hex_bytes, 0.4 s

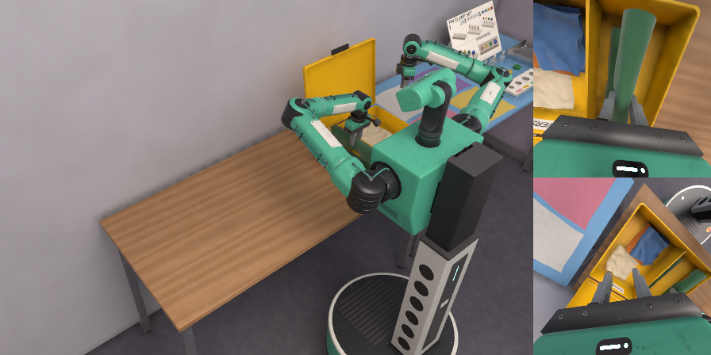R 583 1223 1919, 0 100 0, -7 0 -100, 38. L 367 1379 1747, 1 100 1, -79 1 -61, 26. Base. Camera 1519, -1 67 74, 100 1 0

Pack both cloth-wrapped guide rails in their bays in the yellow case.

83874A71180580556FA8B8017BD98E800800800DA1800800800
